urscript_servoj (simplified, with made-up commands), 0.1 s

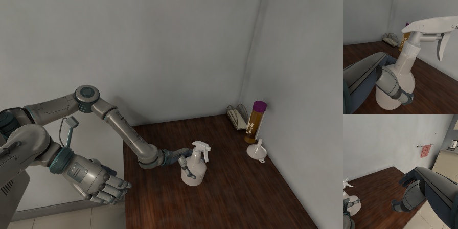R joints 149 30 66 128 52 100 -57, 470 -25 364, 51 31 -80, 62 -78 10, 50, tips 15 15 122, 21 81 123, 4 80 123, -12 81 120, -28 83 106. L joints 90 42 65 88 0 62 -28, 733 191 113, 71 -40 -57, -50 -87 -1, 79, tips 15 2 122, 22 -91 123, 3 -92 123, -13 -93 120, -29 -90 104. Torso joints 757. Camera 583 -388 868, 6 78 -63, 100 -8 -1
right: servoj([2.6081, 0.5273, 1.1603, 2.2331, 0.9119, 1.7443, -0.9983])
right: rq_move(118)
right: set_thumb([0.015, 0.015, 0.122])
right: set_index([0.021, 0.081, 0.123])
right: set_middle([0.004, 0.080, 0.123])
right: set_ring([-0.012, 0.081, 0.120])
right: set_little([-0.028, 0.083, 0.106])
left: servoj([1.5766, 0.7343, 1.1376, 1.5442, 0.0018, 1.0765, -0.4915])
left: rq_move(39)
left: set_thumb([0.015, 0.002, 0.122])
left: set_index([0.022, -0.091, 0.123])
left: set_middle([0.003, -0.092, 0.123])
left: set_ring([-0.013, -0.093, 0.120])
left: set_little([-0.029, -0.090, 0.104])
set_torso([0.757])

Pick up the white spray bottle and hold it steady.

right: servoj([2.5594, 0.3488, 1.1709, 2.0236, 1.0212, 1.9344, -0.8483])
right: rq_move(120)
right: set_thumb([0.015, 0.015, 0.121])
right: set_index([0.021, 0.079, 0.123])
right: set_middle([0.004, 0.079, 0.123])
right: set_ring([-0.012, 0.079, 0.120])
right: set_little([-0.028, 0.081, 0.106])
left: servoj([1.5911, 0.7999, 1.1260, 1.7230, -0.0692, 1.0906, -0.4938])
left: rq_move(77)
left: set_thumb([0.015, -0.044, 0.115])
left: set_index([0.020, -0.072, 0.123])
left: set_middle([0.004, -0.072, 0.121])
left: set_ring([-0.012, -0.086, 0.121])
left: set_little([-0.028, -0.093, 0.103])
